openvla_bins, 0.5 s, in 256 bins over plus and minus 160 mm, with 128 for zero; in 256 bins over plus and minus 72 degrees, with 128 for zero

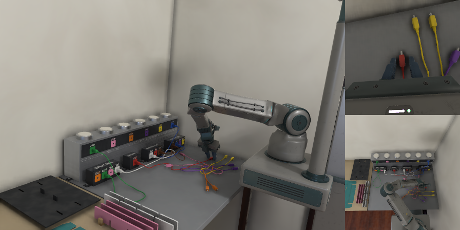R 215 230 1584, 23 78 58, 78 21 -60, 30. Camera 573, 8 -97 -22

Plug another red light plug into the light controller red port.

128 130 129 127 128 128 0
